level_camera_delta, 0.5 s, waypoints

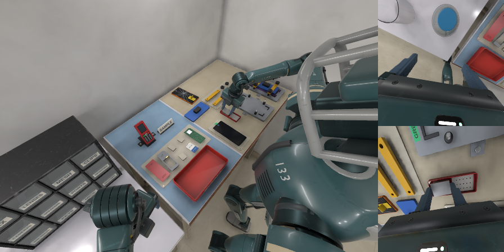R 212 687 672, -10 99 8, 74 12 -66, 44. L -123 516 76, 0 100 -1, 44 1 90, 110. Base. Camera 715, 0 78 63, 100 0 0

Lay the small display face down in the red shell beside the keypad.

R500505500500500500498 B500500500
